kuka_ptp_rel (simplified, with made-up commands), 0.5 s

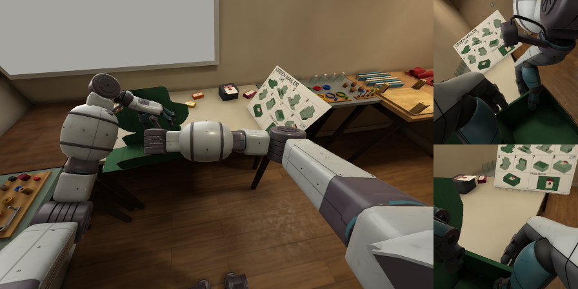R joints 79 16 -83 103 24 -115 166, 679 66 54, 49 21 -84, 20 -97 -13, 27, tips 23 31 153, 28 79 154, 5 78 155. L joints 59 26 -18 92 73 -97 -53, 728 164 136, 6 -7 -100, -10 99 -7, 79, tips 22 -8 154, 30 -105 155, 6 -109 154. Torso joints 503. Base. Head -10 50. Camera 176 -15 617, 63 -11 -77, -17 -98 0

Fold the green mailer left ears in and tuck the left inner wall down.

R: PTP_REL {A1 6.09, A2 3.71, A3 1.85, A4 6.43, A5 7.39, A6 3.83, A7 -4.78}
R: SET_thumb({thumb_x -0.6, thumb_y 5.3, thumb_z 0.0})
R: SET_index({index_x 1.1, index_y -2.2, index_z 0.3})
L: PTP_REL {A1 -9.15, A2 5.12, A3 12.77, A4 7.73, A5 -1.04, A6 5.68, A7 12.05}
L: GRIP(79.8)
